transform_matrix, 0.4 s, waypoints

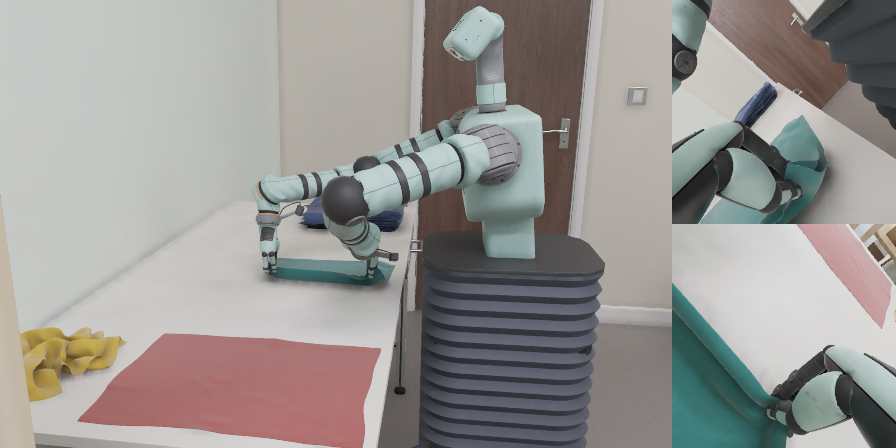R 568 -11 834, 0 -30 -95, 0 95 -30, 0, tips 13 35 104, 18 42 105, 4 41 105. L 308 -10 835, 0 -30 -95, 1 95 -30, 0, tips 11 -32 104, 18 -40 105, 4 -42 105. Base. Camera 167 1491 1359, 15 -96 -25, -99 -15 0
right matrix: -1.000 0.001 -0.001 0.568 0.002 0.953 -0.303 -0.011 0.000 -0.303 -0.953 0.834; gripper: 0.000; thumb: 0.013 0.035 0.104; index: 0.018 0.042 0.105; middle: 0.004 0.041 0.105
left matrix: -1.000 0.010 -0.001 0.308 0.010 0.953 -0.304 -0.010 -0.002 -0.304 -0.953 0.835; gripper: 0.000; thumb: 0.011 -0.032 0.104; index: 0.018 -0.040 0.105; middle: 0.004 -0.042 0.105
base: 0.000 0.000 0.000

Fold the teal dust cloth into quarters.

right matrix: -1.000 0.003 0.005 0.569 0.002 0.953 -0.304 0.010 -0.005 -0.304 -0.953 0.820; thumb: 0.019 0.072 0.078; index: 0.015 0.015 0.088; middle: 0.004 0.027 0.097
left matrix: -1.000 0.009 -0.002 0.308 0.009 0.953 -0.303 0.011 -0.001 -0.303 -0.953 0.821; thumb: 0.019 -0.071 0.079; index: 0.014 -0.015 0.088; middle: 0.005 -0.028 0.096
base: 0.000 0.001 0.000
